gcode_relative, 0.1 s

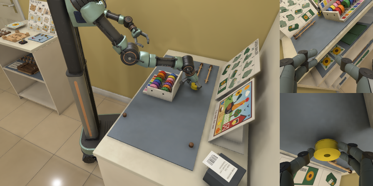R 669 -216 45, 43 26 -87, -44 90 5, 48, tips 0 -32 145, 12 31 146, -12 34 147. L 387 239 124, 53 -69 -50, -83 -29 -47, 35, tips 0 26 146, 12 -26 147, -12 -26 147. Base. Camera 246 -1112 782, 6 75 -66, 100 -7 0

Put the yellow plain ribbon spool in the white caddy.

T1 G91 G1 X-5.2 Y0.4 Z15.7 A4.4 B2.8 C-0.7 S32.6
T2 G91 G1 X0.1 Y1.1 Z0.7 A3.5 B-1.5 C-4.6 S30.2
T2 M100 (thumb) 0.0 -1.2 -0.4
T2 M100 (middle) 0.0 1.2 -0.4
